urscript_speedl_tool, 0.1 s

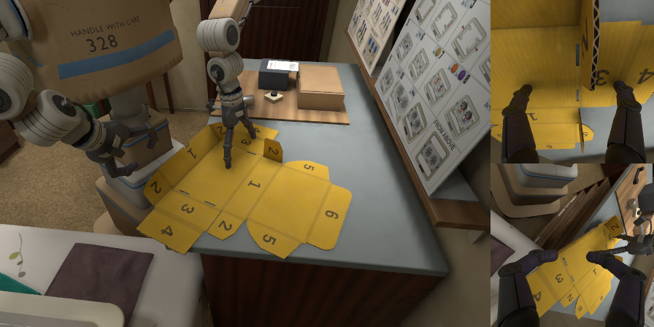R -227 430 501, 31 78 54, 64 -59 49, 40, tips 0 -29 130, 0 28 130. L -9 519 639, 15 98 -8, 47 0 88, 126, tips 0 75 146, 0 -74 146. Base. Camera 535, 0 67 74, 100 -1 0

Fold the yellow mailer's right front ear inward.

speedl(in_tool([-0.002, 0.006, 0.005, 0.00, 0.00, 0.00]), a=5) # right
rq_move(173) # right
set_thumb([0.000, 0.000, 0.000]) # right
set_index([0.000, 0.000, 0.000]) # right
speedl(in_tool([0.000, 0.000, 0.000, 0.00, 0.00, 0.00]), a=5) # left
rq_move(0) # left
set_thumb([0.000, 0.000, 0.000]) # left
set_index([0.000, 0.000, 0.000]) # left
set_base([0.000, 0.000, 0.00])
